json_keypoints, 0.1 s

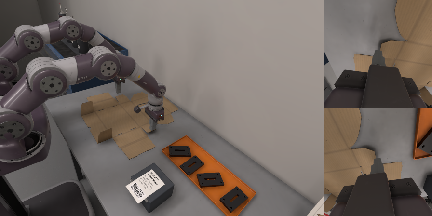R 569 -189 47, -1 1 -100, 1 -100 -1, 0. L 566 200 47, 1 0 -100, 1 -100 0, 0. Base. Camera 145 -751 683, 52 62 -59, 81 -58 9
{"right": {"points": [569.4, -190.0, 166.8, 568.6, -179.4, 46.8, 568.8, -199.4, 46.7]}, "left": {"points": [565.4, 200.0, 166.6, 566.2, 189.8, 46.6, 565.9, 209.8, 46.5]}, "base": [0.0, 0.0, 0.000]}

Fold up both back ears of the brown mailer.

{"right": {"points": [569.2, -202.4, 148.7, 568.5, -191.3, 28.8, 568.6, -211.5, 28.6]}, "left": {"points": [564.8, 212.6, 148.4, 565.8, 202.0, 28.5, 565.5, 222.0, 28.4]}, "base": [0.0, 0.2, 0.000]}
